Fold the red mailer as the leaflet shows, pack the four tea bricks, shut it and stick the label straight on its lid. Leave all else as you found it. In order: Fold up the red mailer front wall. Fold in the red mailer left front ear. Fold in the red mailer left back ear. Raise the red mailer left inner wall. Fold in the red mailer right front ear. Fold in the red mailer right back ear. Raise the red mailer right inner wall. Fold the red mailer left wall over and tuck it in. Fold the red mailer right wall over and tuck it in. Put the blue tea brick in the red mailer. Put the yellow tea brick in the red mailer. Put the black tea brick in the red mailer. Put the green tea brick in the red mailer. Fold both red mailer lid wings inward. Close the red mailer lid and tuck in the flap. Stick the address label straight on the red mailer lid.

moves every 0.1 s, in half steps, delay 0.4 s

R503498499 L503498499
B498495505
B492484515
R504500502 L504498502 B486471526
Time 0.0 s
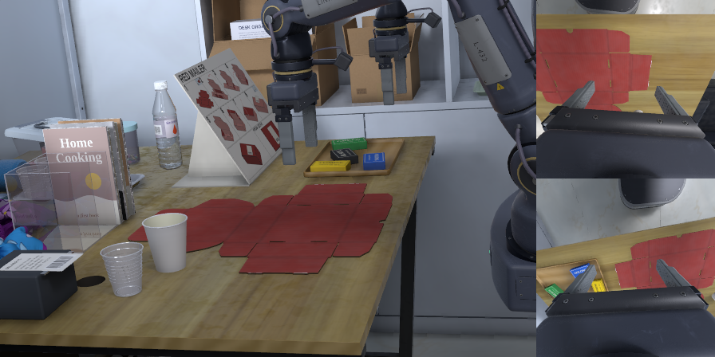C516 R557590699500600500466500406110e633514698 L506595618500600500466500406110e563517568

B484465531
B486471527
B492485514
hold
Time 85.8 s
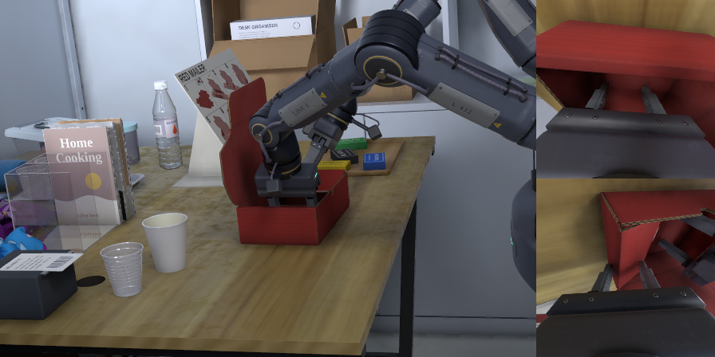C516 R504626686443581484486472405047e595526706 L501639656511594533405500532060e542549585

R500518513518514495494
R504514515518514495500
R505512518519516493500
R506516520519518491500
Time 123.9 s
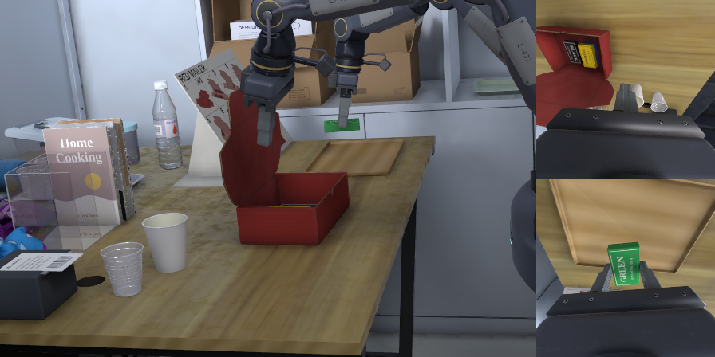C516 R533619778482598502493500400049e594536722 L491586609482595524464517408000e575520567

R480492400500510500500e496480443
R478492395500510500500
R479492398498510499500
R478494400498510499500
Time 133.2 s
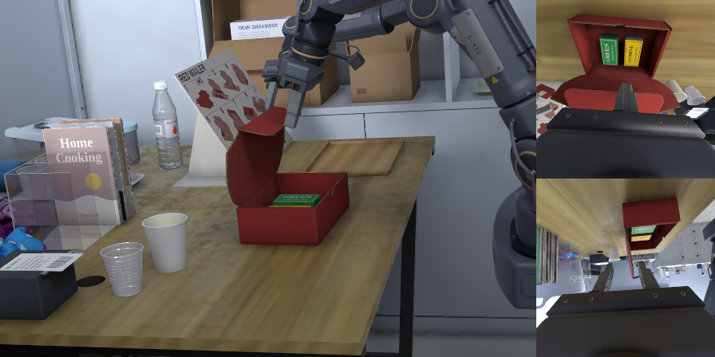C516 R498593711474557422595500469044e581549720 L502590655467593514464501407000e567517585

L490494460513534506500
L490492460513532506500
L488492459515532507500
L490494460515534507500
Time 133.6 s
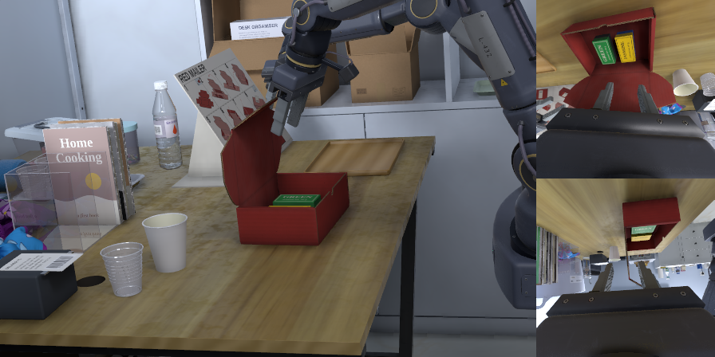C516 R498593711474557422595500469044e581549720 L499589646468589532442508419044e568516571

L488496459513534506500
L485494460513534506500
L479498464515534507500
L475500469514534509500
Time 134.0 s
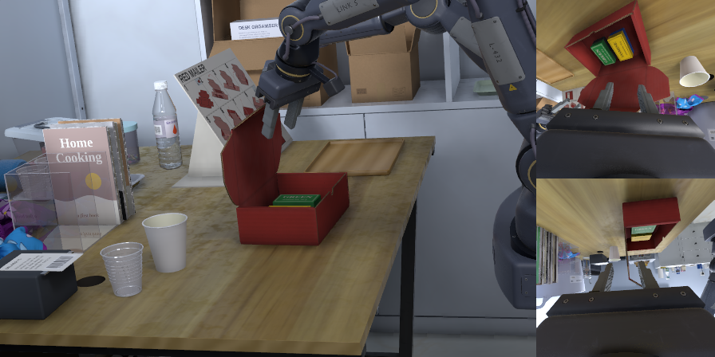C516 R498593711474557422595500468044e581549720 L496588638474584547424512437044e569517560

L469504477512534508500
L466506484513534506500
L462508491515534507500
L460508495515534507500
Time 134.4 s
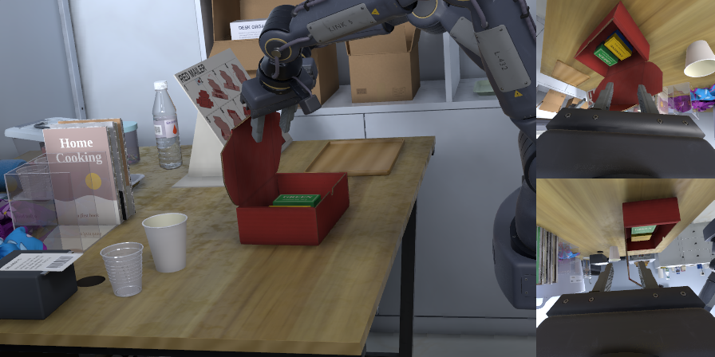C516 R498593711474557422595500468044e581549720 L493587629484578561410513459044e566520553

L461510498515534507500
L463510498514532509500
L461510498514532509500
L461508498513532506500
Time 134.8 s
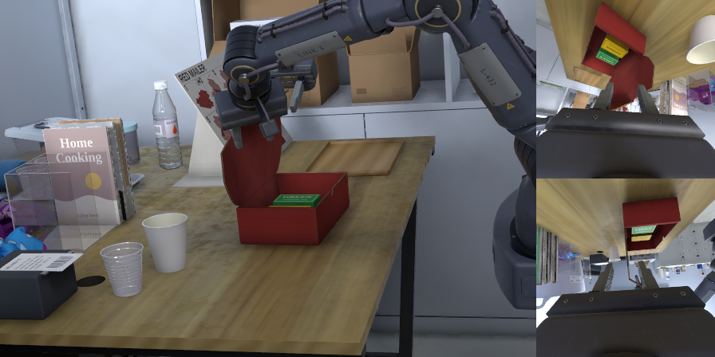C516 R497593711474557422595500468044e581549720 L485588626497570571402511485044e555528551

L463510498513532506500
L465510499513532506500
L480506500509520504500
L496502500
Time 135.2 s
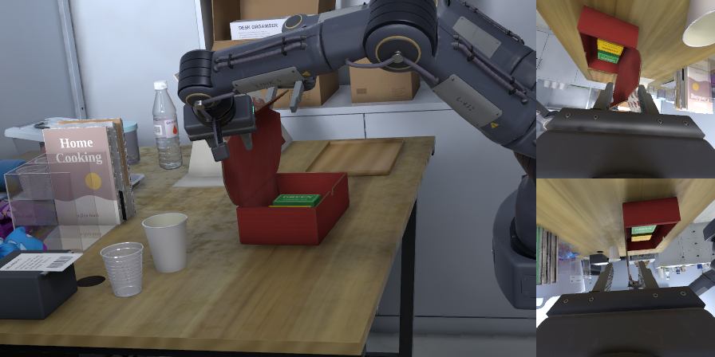C516 R497593711474557422595500468044e582549720 L476591625512563577401506511044e541540551

hold
hold
hold
hold
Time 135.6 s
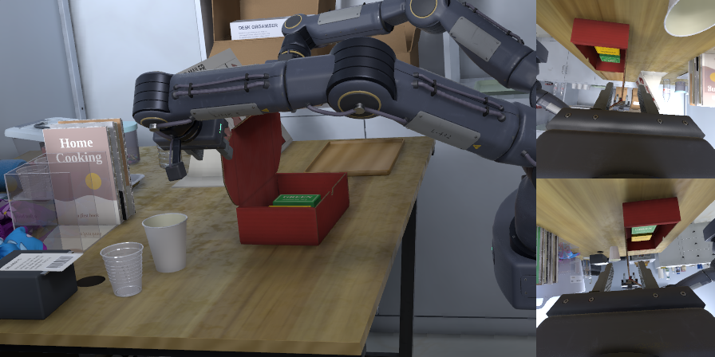C516 R497593711474558422595500468044e582549720 L469593625527557578405500532044e529555558

R504500500
hold
hold
hold
R496516476501500503500 L511516523499500502500
